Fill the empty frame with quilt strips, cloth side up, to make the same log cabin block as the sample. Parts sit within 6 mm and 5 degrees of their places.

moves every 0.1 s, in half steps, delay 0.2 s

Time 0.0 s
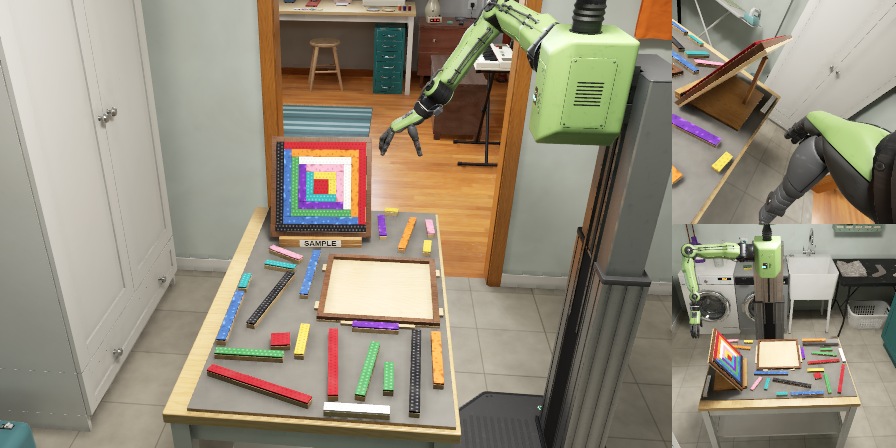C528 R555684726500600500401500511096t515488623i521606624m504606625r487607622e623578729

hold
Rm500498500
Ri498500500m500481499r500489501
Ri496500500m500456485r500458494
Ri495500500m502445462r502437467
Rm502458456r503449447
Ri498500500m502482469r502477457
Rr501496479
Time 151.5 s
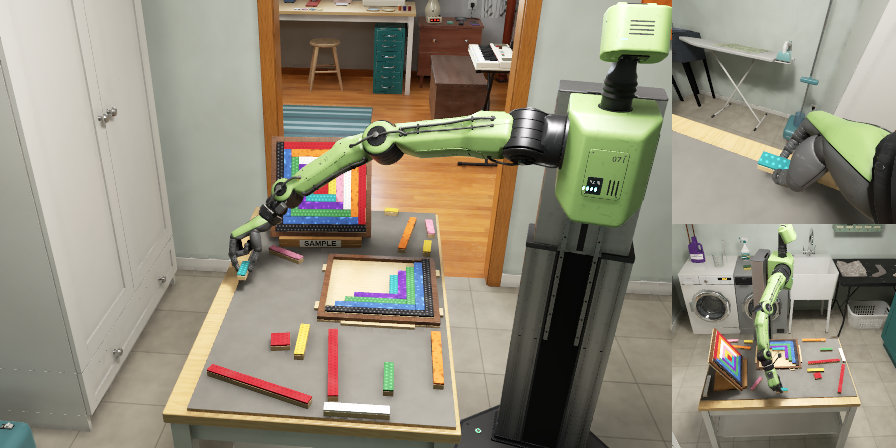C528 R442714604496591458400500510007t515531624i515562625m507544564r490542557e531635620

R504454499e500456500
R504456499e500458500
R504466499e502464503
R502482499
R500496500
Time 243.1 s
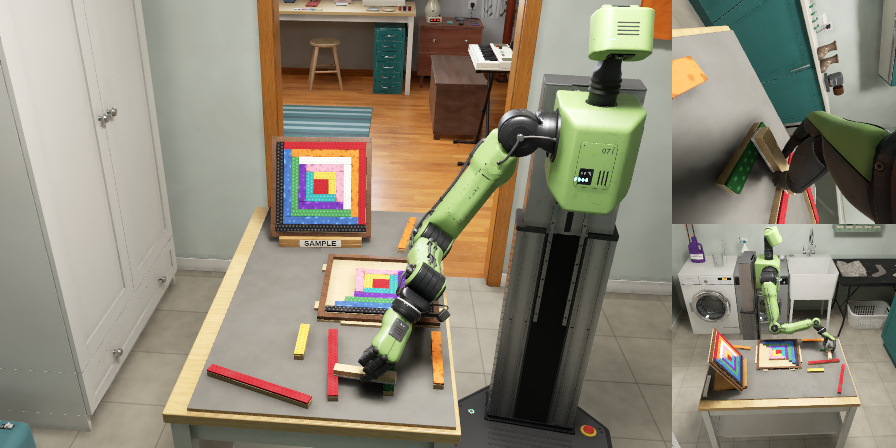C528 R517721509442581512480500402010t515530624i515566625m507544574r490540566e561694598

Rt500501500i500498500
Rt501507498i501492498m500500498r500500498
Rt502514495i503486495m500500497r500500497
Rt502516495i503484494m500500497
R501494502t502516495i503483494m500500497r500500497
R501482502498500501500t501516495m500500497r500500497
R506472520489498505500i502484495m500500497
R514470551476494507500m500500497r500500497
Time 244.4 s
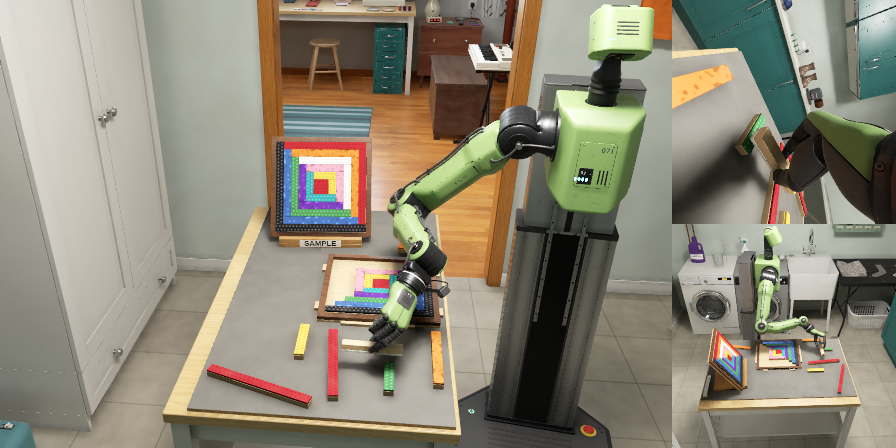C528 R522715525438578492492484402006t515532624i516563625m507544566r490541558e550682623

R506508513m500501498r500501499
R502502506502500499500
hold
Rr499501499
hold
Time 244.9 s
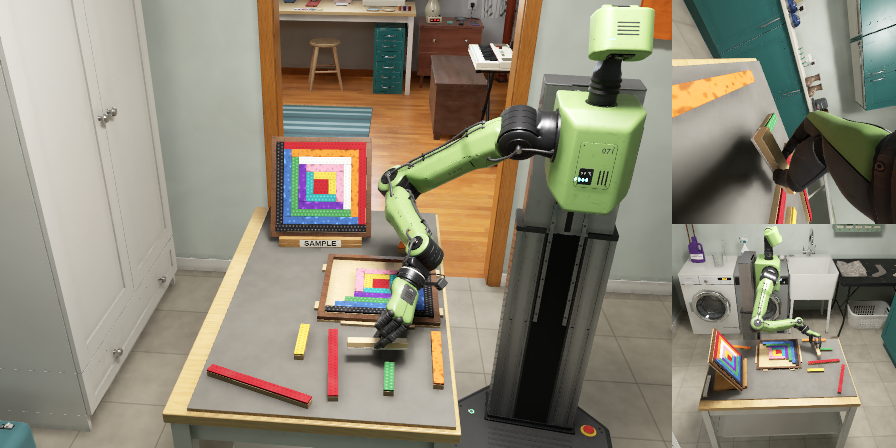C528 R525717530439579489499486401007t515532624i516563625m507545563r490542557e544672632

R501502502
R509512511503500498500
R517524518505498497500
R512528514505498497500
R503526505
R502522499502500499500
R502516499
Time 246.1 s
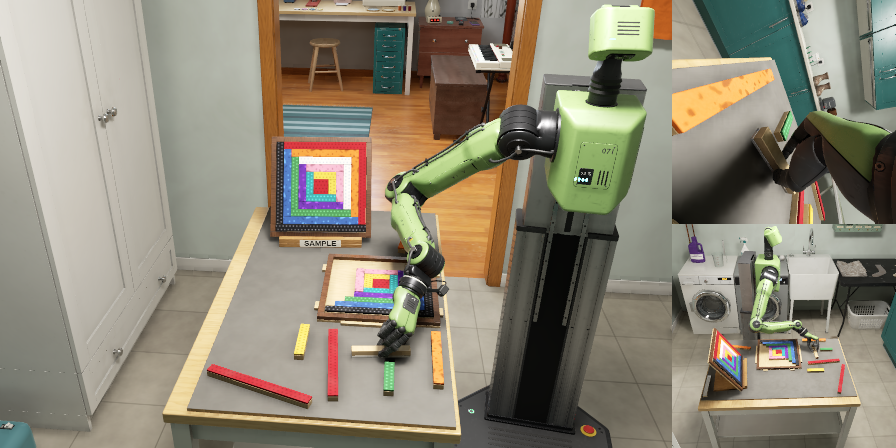C528 R527725533441580492500490401007t515532624i516563625m507545563r489543556e548677633

Rt500498500i500501500
Rt500497500i500503500
Rt500497500i500504500
Rt500497500
Rt500497500m500499504r500499503
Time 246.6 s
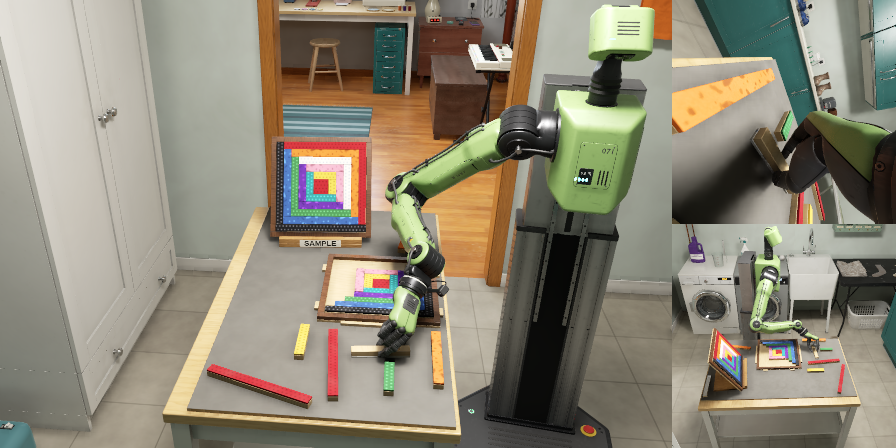C528 R527725533441580492500490400011t515529624i515566625m507545563r489543556e549677633

Ri500501500m500499506r500499505
Rm500500506r500499505
Rm499500506r501499505
R500496500t501499500m500500502r501499505
R500490500m500500502r500499504
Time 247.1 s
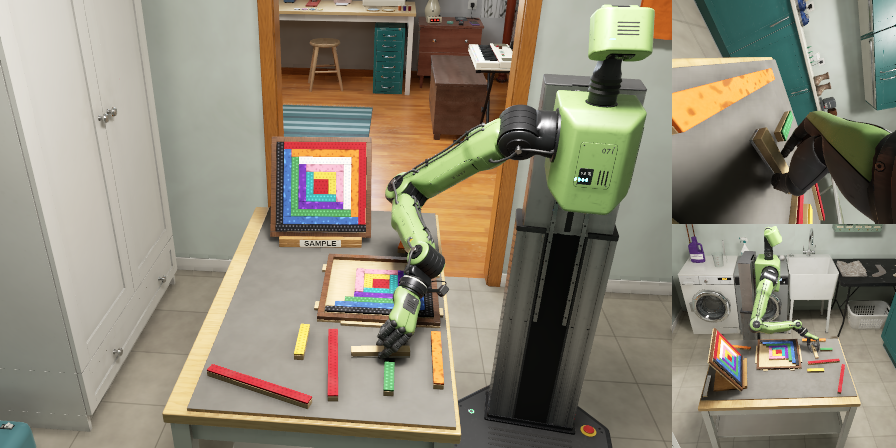C528 R527725533441580492500490400015t515526624i515569626m507544569r489542561e549677633

R503480501498500501500t500499500m500500502r500499503
R503466501
R500464500496500501500m500500502
R500470500m500500502
R500480500
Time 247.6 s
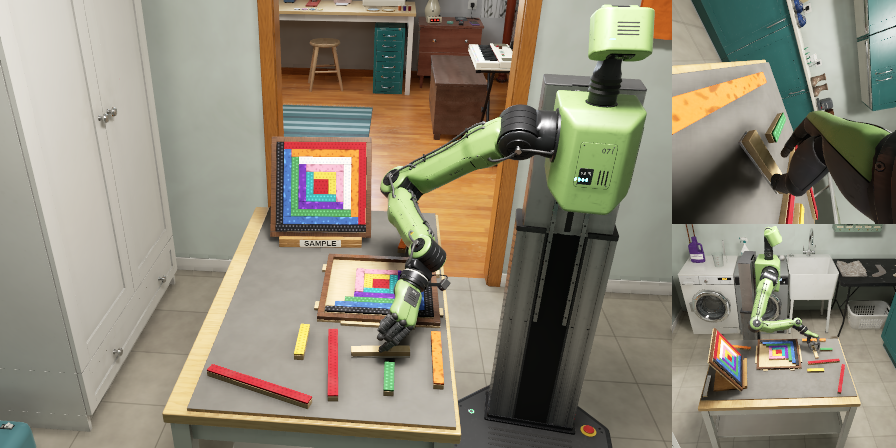C528 R527719533440580491500489401016t515525624i515569626m506544573r490540566e545673633

hold
hold
hold
R500496500
R500486500e500490500
R500474500e503478501
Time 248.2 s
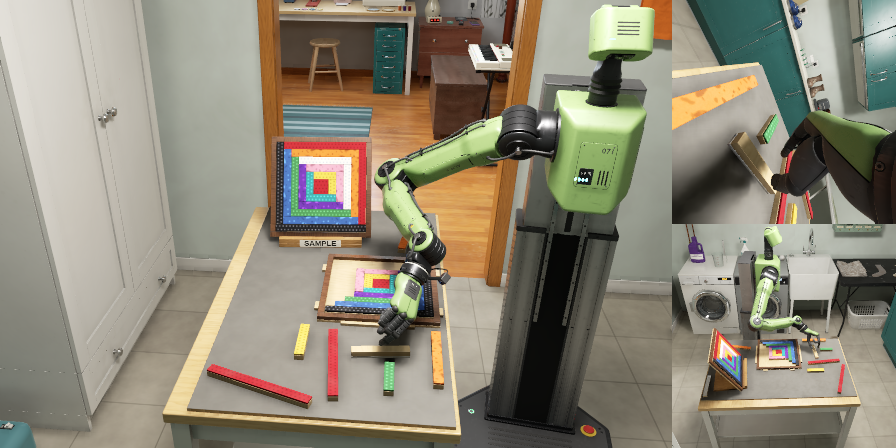C528 R527716533440579490500488401016t515525624i515569626m506544574r490540566e541667633

R500462500e503466501
R500452500e499456498
R500444500e492444498
R500444500500500500500e491442497
R500450500e494450499
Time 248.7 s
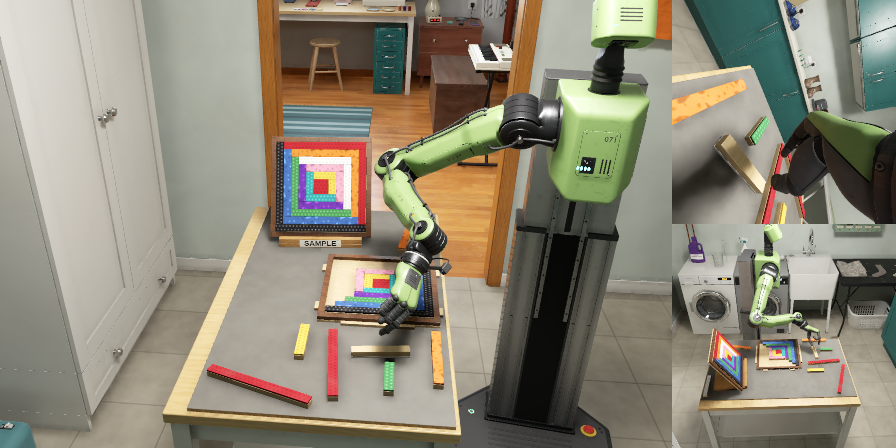C528 R527709533440579490500488401016t515525624i515569626m506544574r490540566e541659633

R502456499e500458500
R502456499e500458500
R500454500e499456498
R499454498e500456500
R499456498e502460499
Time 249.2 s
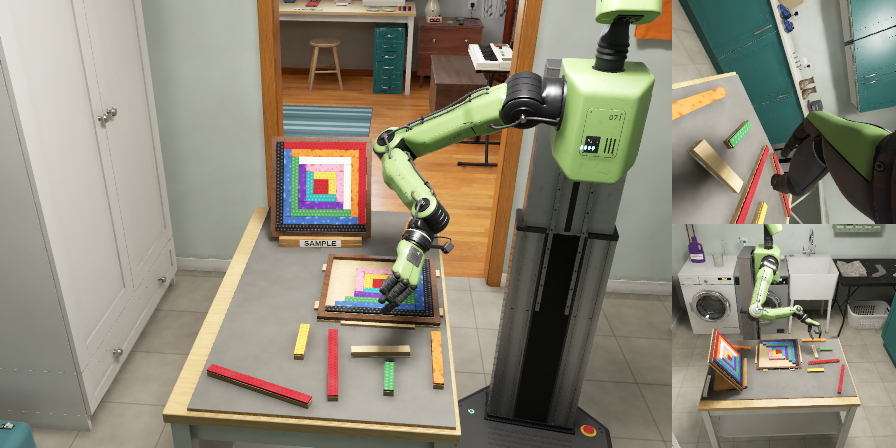C528 R527694533440579490500487401016t515525624i515569626m506544574r490540566e540644633

R502458499e503460501
R502460499e503464501
R500468500e508472502
R500480500e508484502
hold
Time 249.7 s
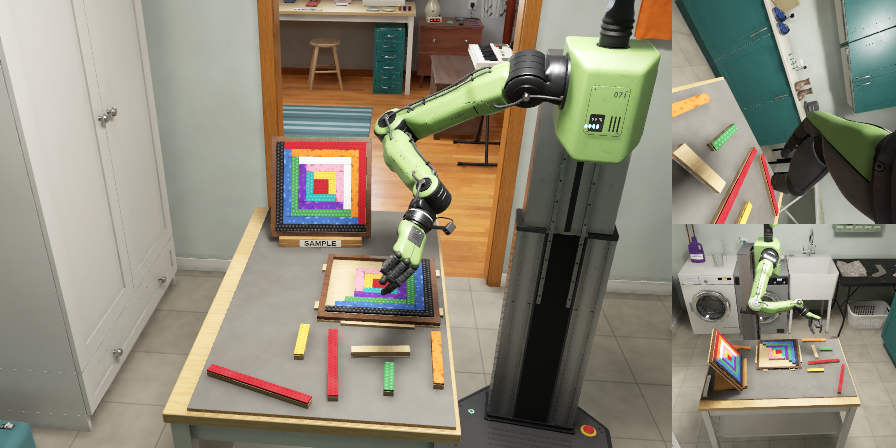C528 R527682533440579490500487401016t515525624i515569626m506544574r490540566e540633633

hold
hold
hold
hold
R510526501499502496500
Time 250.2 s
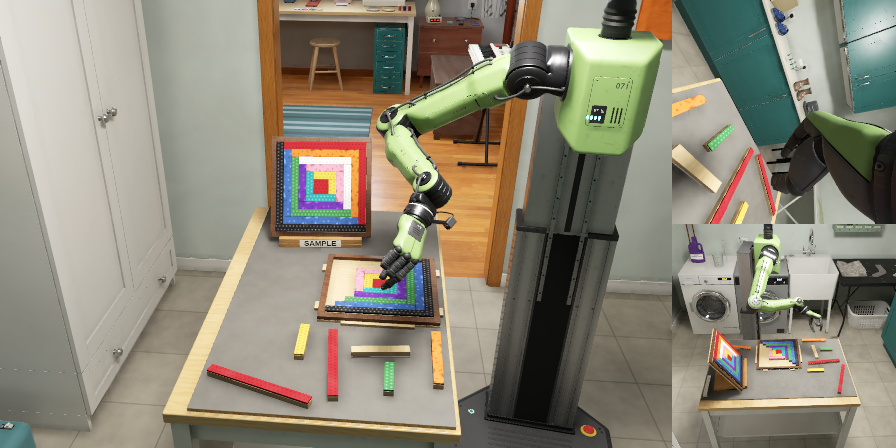C528 R527679533440579490500488401016t515525624i515569626m506544574r490540566e541631633

R519558500502502492500
R531588499504502488500
R539608498506502487500
R543614496509500489500
R540608495512496492500
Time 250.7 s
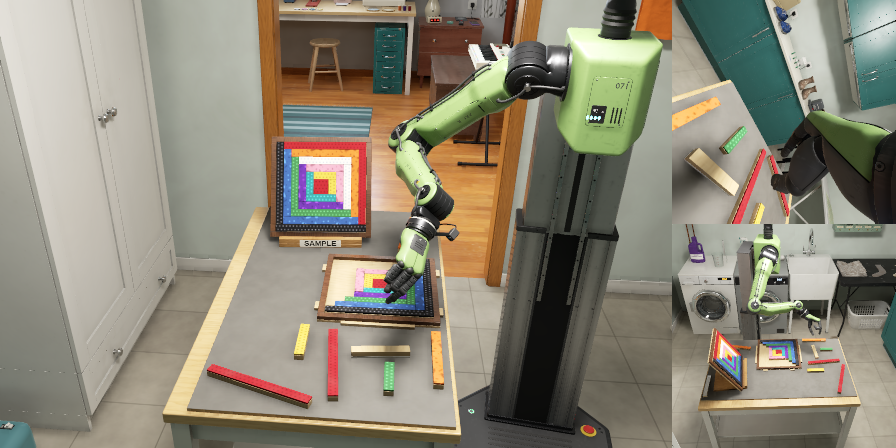C528 R531691533444583492498489401016t515525624i515569626m506544574r490540566e552644634

R531582496511496495500
R523554499508498497500
R513526501503498498500
R506508501
hold
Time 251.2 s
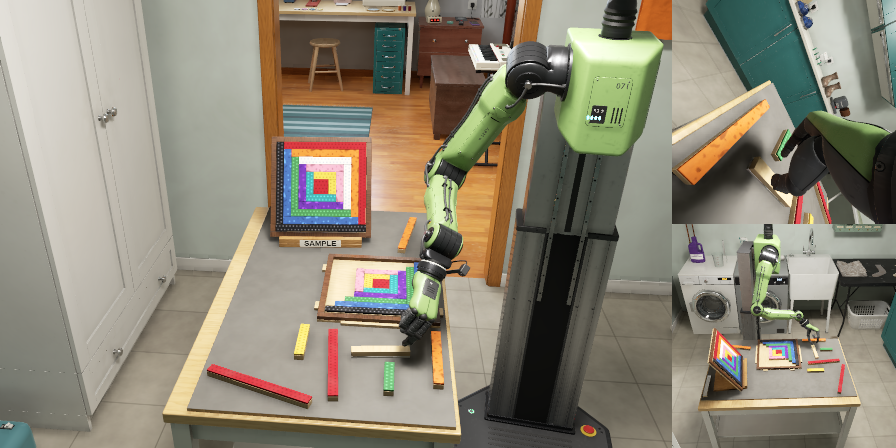C528 R540716532450587499499499400016t515525624i515569626m506544574r490540566e573661628

hold
R501514502502500499500
R501530504503500498500
R501534502
R501528502
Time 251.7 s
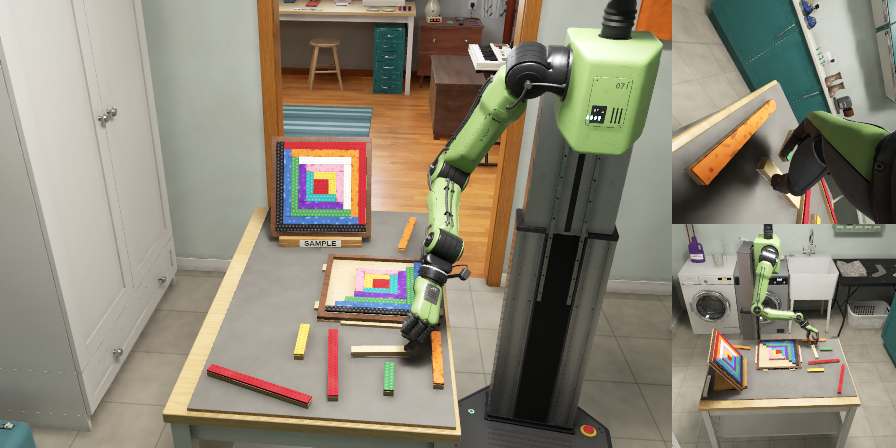C528 R541720532451587500499500400016t515525624i515569626m506544574r490540566e574662628

R500522500
R500516500499500498500
R500508500
hold
hold
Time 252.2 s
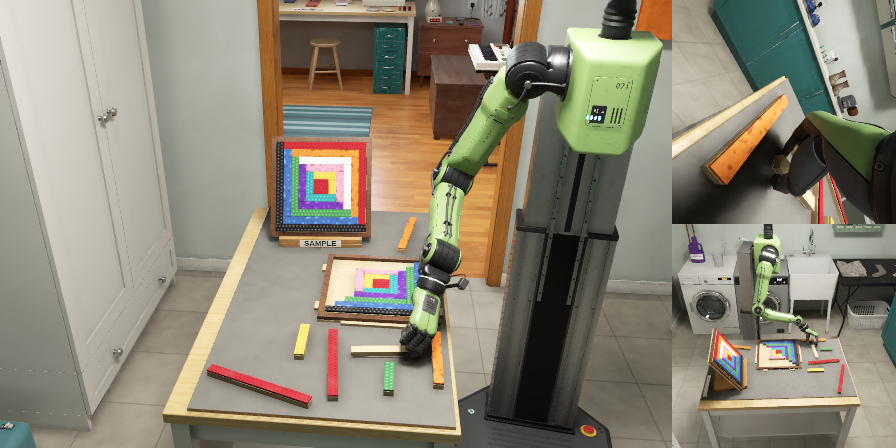C528 R541726533452588500499500400016t515525624i515569626m506544574r490540566e577664626

Rt500504500i500495500
hold
Ri500494500
Rt500503501i500494500
Rt500503501i500494500
Rt500501500i500497499
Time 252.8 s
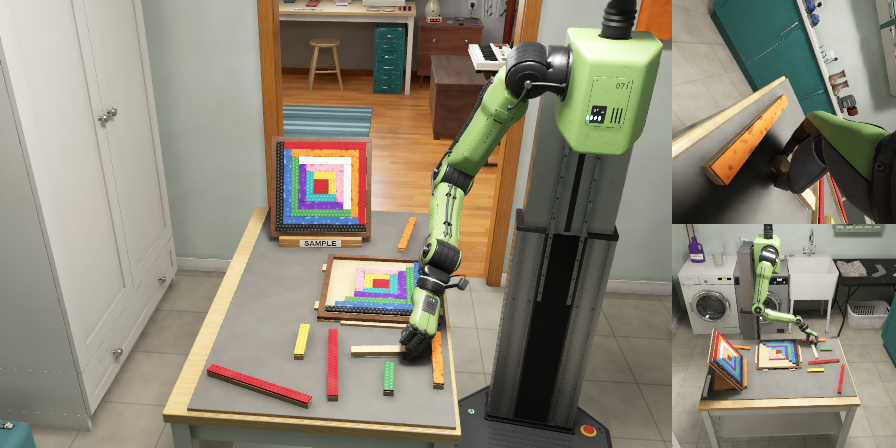C528 R541726533452588500499500400011t515528624i515564626m506544574r490540566e577664626

Rt500502499i500497499m500500499r500500499
Rm500500498r500500498
Rm500500497
hold
R502494499
R502484499501500502500
R503466501
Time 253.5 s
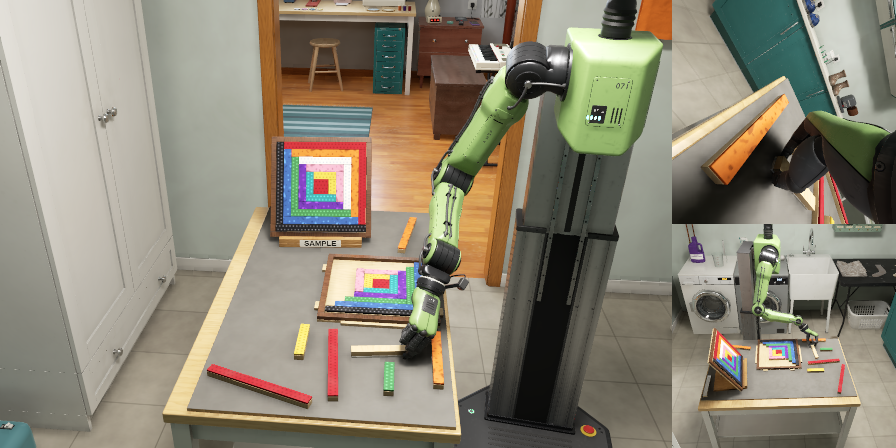C528 R541726533452588500499500400010t515528625i515562626m507544572r490540564e577664626

R506450501499500503500
R507440500499500503500
R510438501
R512438499502500503500
R516438499502500503500
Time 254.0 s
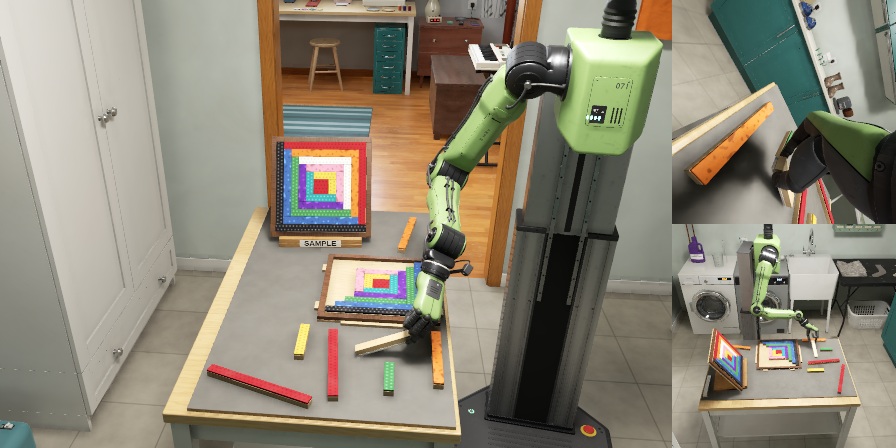C528 R542714533450587500499500400010t515528625i515562626m507544572r490540564e574662628

R521438498499500503500
R523438502
R518452502
R509478499
R502500499
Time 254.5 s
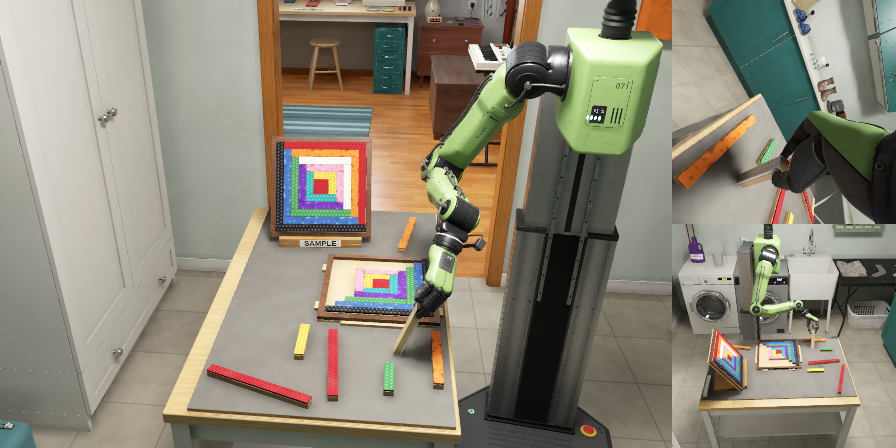C528 R547698533448586500499500400010t515528625i515562626m507544572r490540564e570659630

R500516500
R488518501
R470508498501500504500
R448508498501500509500
R428516497501500512500
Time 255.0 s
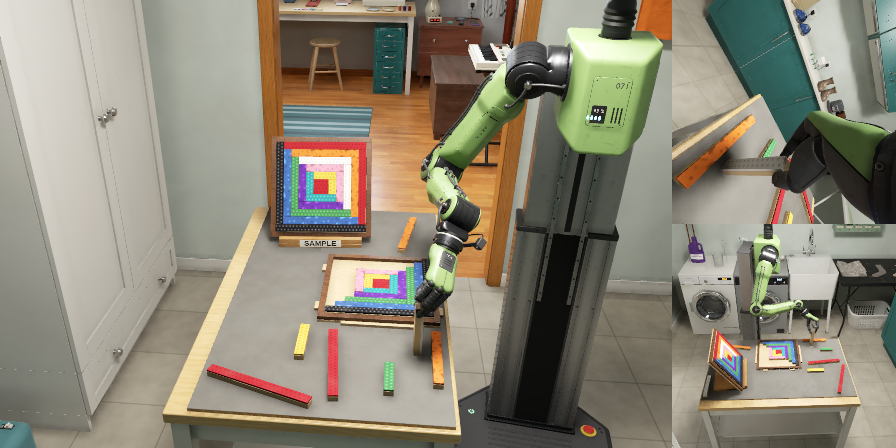C528 R546698533448585501499500400010t515528625i515562626m507544572r490540564e570659630

R420526498499500510500
R422536499498500508500
R430546499500500507500
R436556497
R447564496499500503500
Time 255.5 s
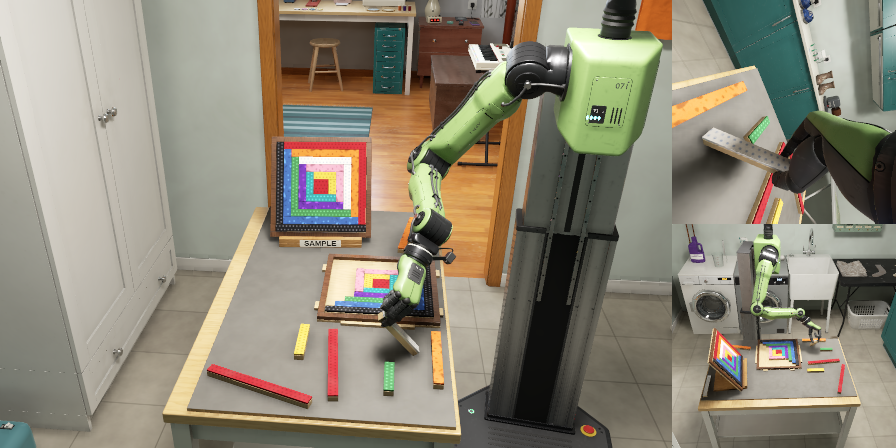C528 R526705533441580501499500400010t515528625i515562626m507544572r490540564e561654629

R457570497
R468566499
R481554500
R493532500
R498514501500500500500
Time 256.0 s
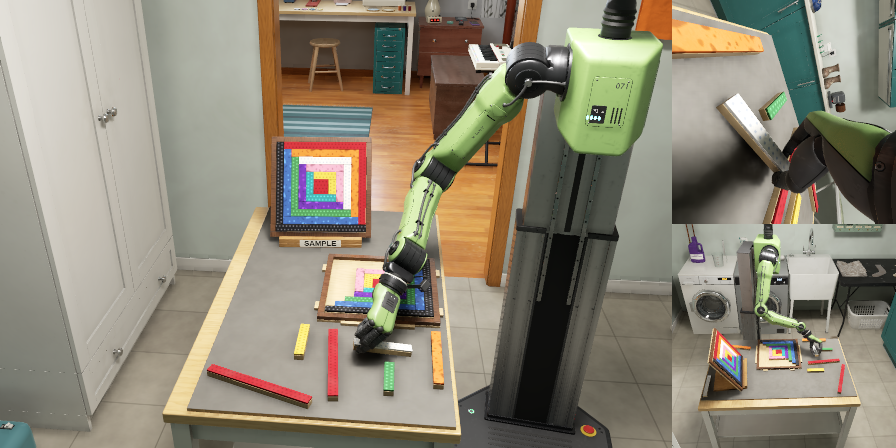C528 R514723532439580501499500400010t515528625i515562626m507544572r490540564e564658622

hold
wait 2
Rt500501500i500499500
Rt501500500i500499500
Rt500498500i500501500
Rt500497500i500503500
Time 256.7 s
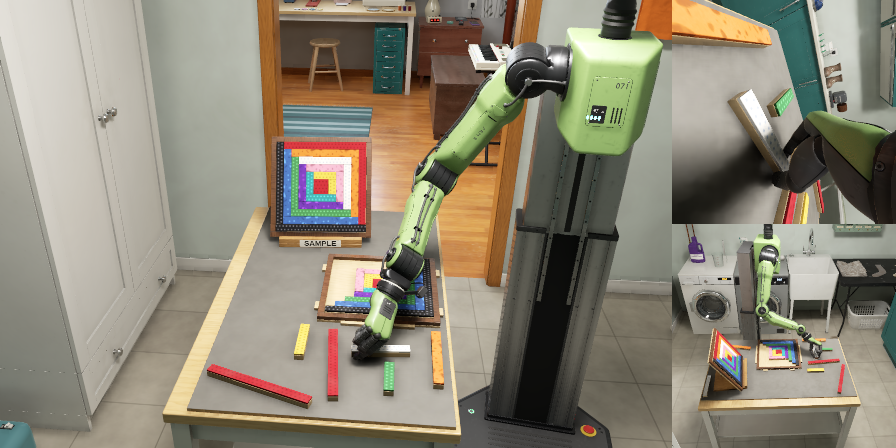C528 R513726532440580501499500400010t515528625i515562626m507544572r490540564e565659620

Rt500496500i500505500
Rt500496500i500507500m500500501r500500501
Rt500499500m500500502
Rt500501500
Rr500500501
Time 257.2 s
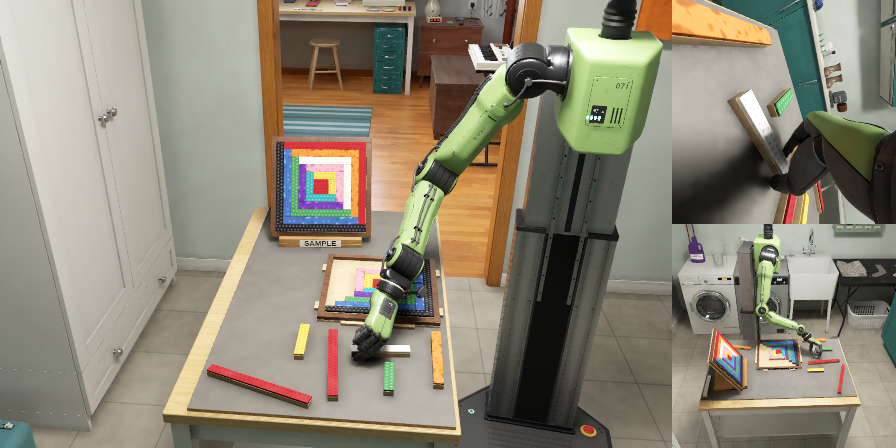C528 R513726532440580501499500400018t515523625i515568626m507544572r490540564e565659620

Rm500500501
R499496498r500500501
R501490497
R502478499498500501500
R501466502
R501464502499500503500
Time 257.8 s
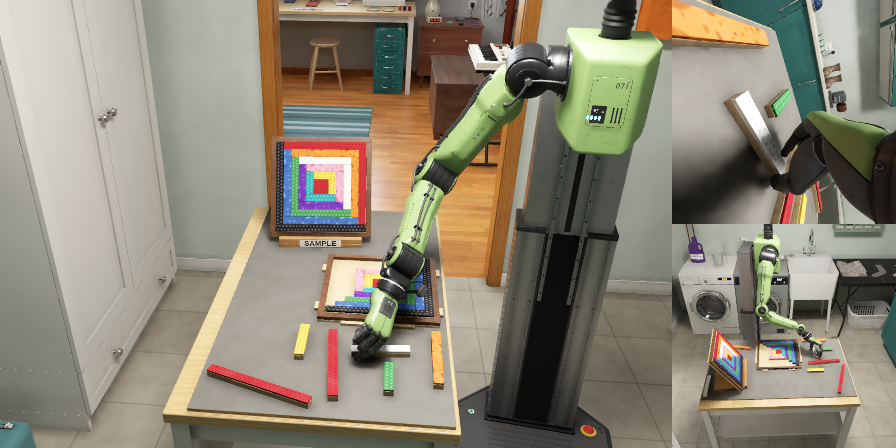C528 R513725532439580501499500400017t515524625i515570626m507544574r490540566e565659620

R500472500
R500480500498500501500
hold
hold
hold
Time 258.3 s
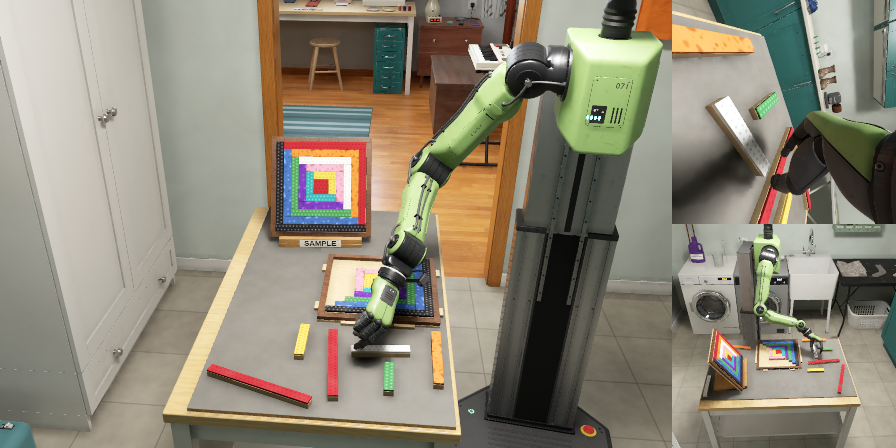C528 R514717532438579500499499400017t515524625i515570626m507544574r490540566e561656623

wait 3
R492494520499504498500
R482490545498510494500
R474490570498518489500
R468492586497522485500
R467496589499524484500
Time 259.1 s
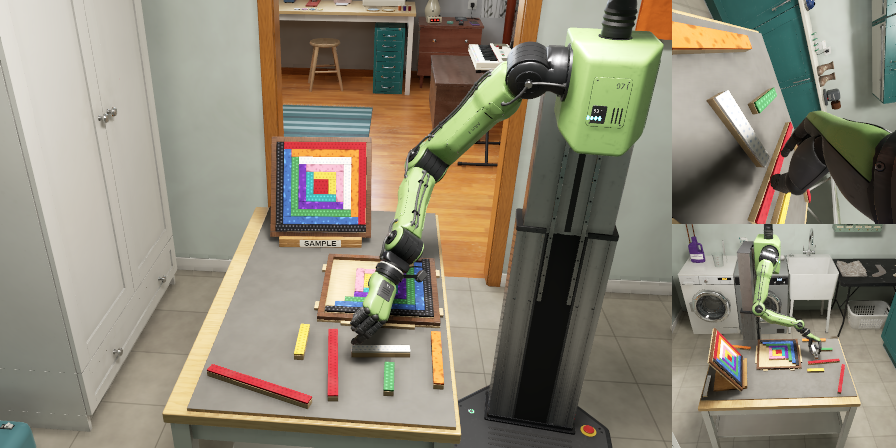C528 R512716535439580501497498400017t515524625i515570626m507544574r490540566e558652627

R473500583500524486500
R480502561501520490500
R488502539500514493500
R494500520501508497500
hold
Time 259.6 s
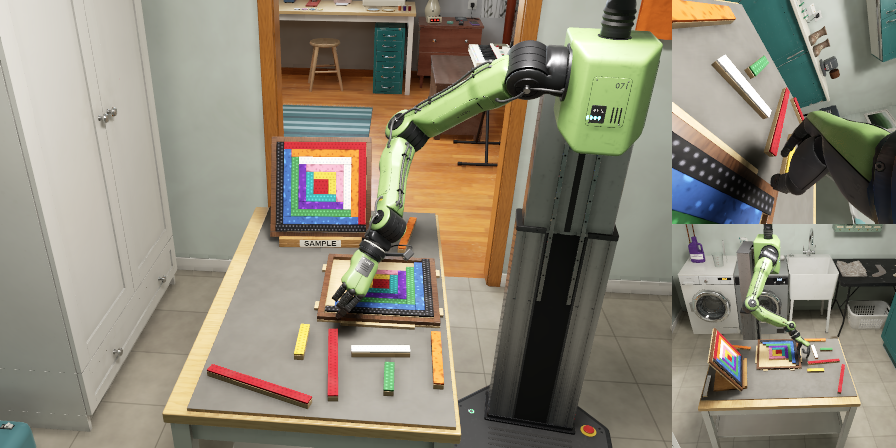C528 R505716559452587511475499403017t515524625i515570626m507544574r490540566e547635639

hold
hold
B499500505
B495500518
R502500499 B489500535
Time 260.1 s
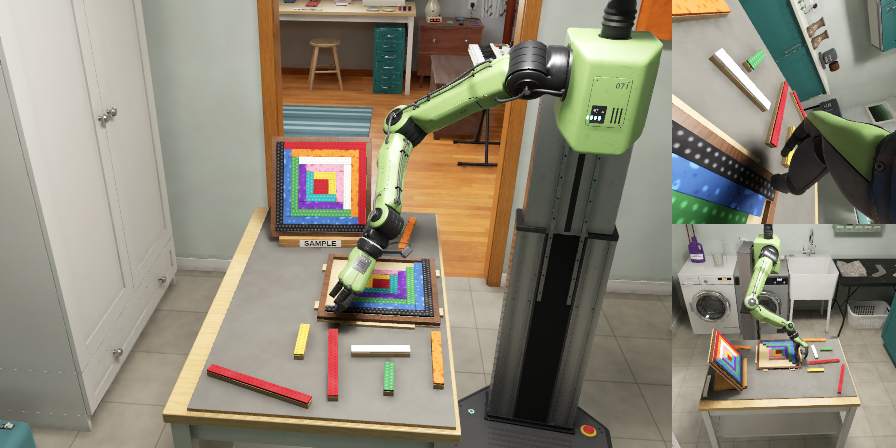C528 R504716562454588513472500404017t515524625i515570626m507544574r490540566e546633640

B484499551
R503498501 B481499560
B480499562
B482499557
B486499548
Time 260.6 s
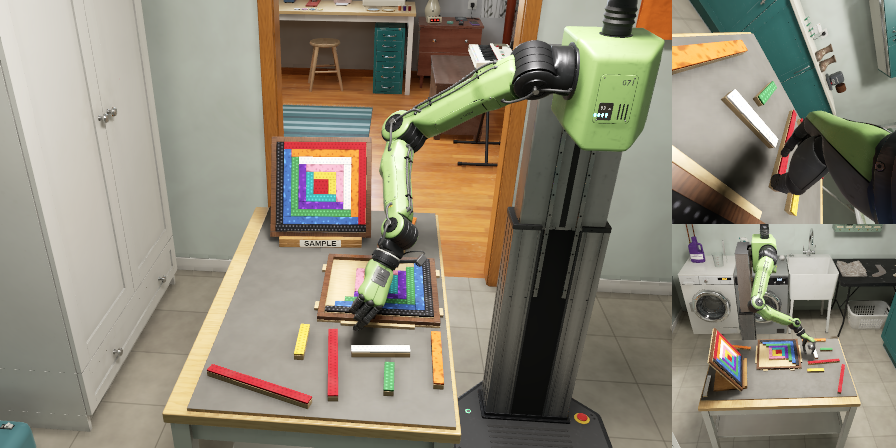C528 R516716544452588505488500401017t515524625i515570626m507544574r490540566e544634630

B490500532
B495500513
R498500501
hold
hold
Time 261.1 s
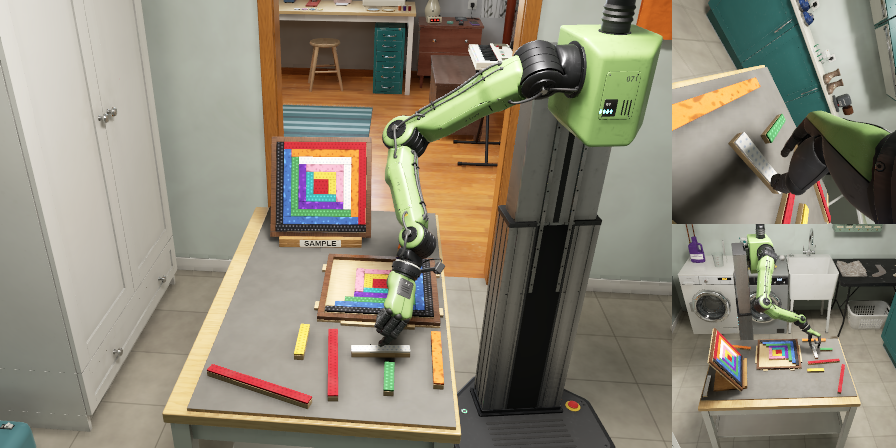C528 R527716533452588499501500400017t515524625i515570626m507544574r490540566e544634620

R500500500
hold
hold
hold
hold
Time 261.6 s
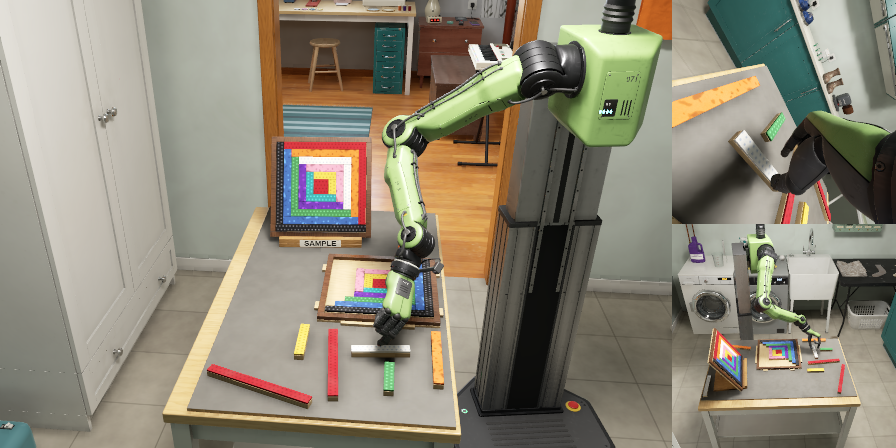C528 R526716533452588499501500400017t515524625i515570626m507544574r490540566e544634620

R503516498500502500500
R507532496
R505534497500502500500
R502528499
R502522499500500500500
R503516501
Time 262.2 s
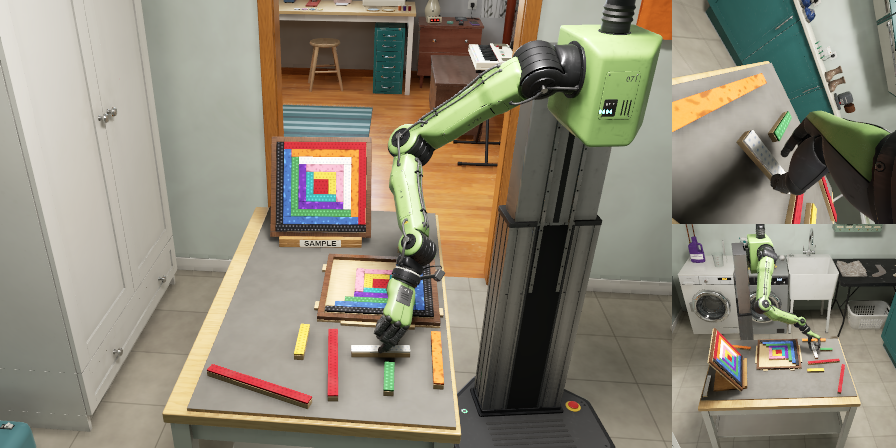C528 R527721533452588500499500400017t515524625i515570626m507544574r490540566e548640620

R500508500500500500500
R500502500
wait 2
Rt500506500i500493500
hold
Rt500506499i500492499
